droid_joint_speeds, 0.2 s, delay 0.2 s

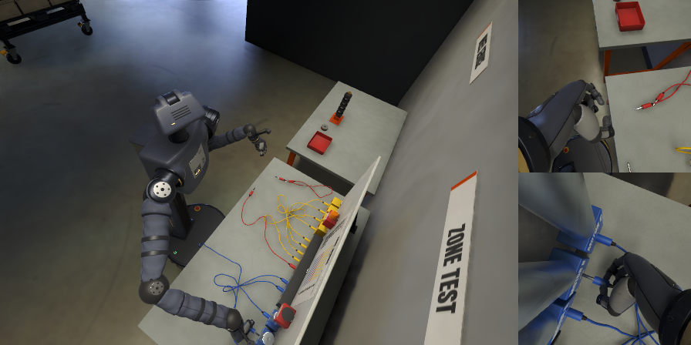R joints 64 67 -91 71 82 -47 128, 568 -513 52, 52 47 -71, -23 -73 -65, 3, tips 18 34 106, 18 58 108, 6 45 62, -10 43 56, -22 42 51. L joints -14 13 28 138 16 -103 86, 364 374 138, 44 -42 -79, -9 -90 43, 14, tips 17 -27 107, 17 -67 108, 6 -44 74, -10 -40 66, -21 -39 59. Torso joints 813. Base. Camera 482 -579 1311, -8 57 -82, 95 29 11

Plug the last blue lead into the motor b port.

[0.00, 0.00, 0.00, 0.00, 0.00, 0.00, 0.00, 1.00, 0.000, 0.000, 0.000, 0.000, 0.000, 0.000, 0.000, 0.000, 0.000, 0.000, 0.000, 0.000, 0.000, 0.000, 0.000, 0.00, 0.00, 0.00, 0.00, 0.00, 0.00, 0.00, 0.86, 0.000, 0.000, 0.000, 0.000, 0.000, 0.000, 0.000, 0.000, 0.000, 0.000, 0.000, 0.000, 0.000, 0.000, 0.000, 0.000, 0.000, 0.000, 0.00]
